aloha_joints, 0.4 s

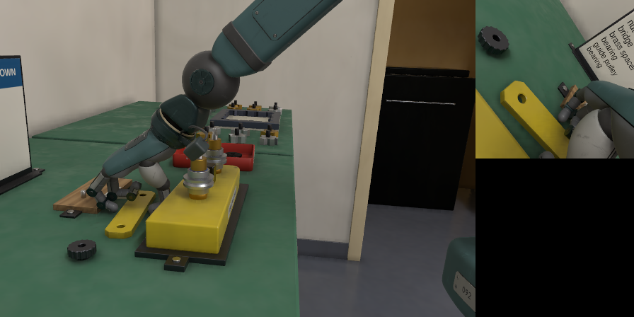R joints 25 20 112 9 -16, 564 -232 -1, -3 -17 -99, 98 -22 0, 29, tips 16 17 107, 16 77 107, 6 44 74. Torso joints 490. Camera 521 344 245, -19 -95 -26, -98 18 4
[0.441, 0.355, 1.960, 0.159, -0.281, 0.30, 0.016, 0.017, 0.107, 0.016, 0.077, 0.107, 0.006, 0.044, 0.074, 0.490]

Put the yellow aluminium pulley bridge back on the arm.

[0.440, 0.355, 1.963, 0.157, -0.281, 0.22, 0.017, 0.022, 0.107, 0.017, 0.071, 0.108, 0.006, 0.044, 0.074, 0.490]
